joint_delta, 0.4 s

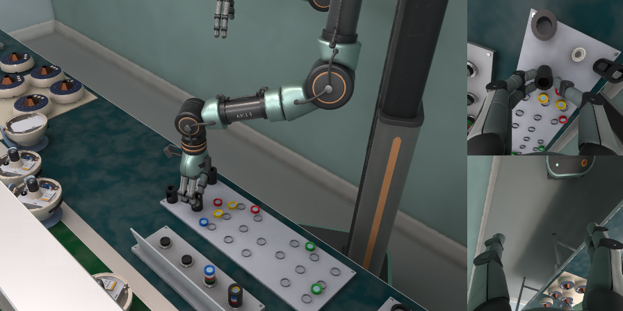R joints 6 0 109 0 -115 -90, 432 -237 266, 0 0 -100, 0 100 0, 126, tips 0 -75 146, 12 74 147, -12 74 147. L joints -5 13 78 14 -73 74, 367 332 45, 0 0 -100, -24 -97 0, 23, tips 0 20 145, 12 -20 146, -12 -20 146. Torso joints 931. Base. Camera 61 1229 893, 18 -77 -61, -97 -23 1

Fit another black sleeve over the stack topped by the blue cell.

R500499501499500500500 L487523520523493559483t500488495i500510496m500509497 B500500500
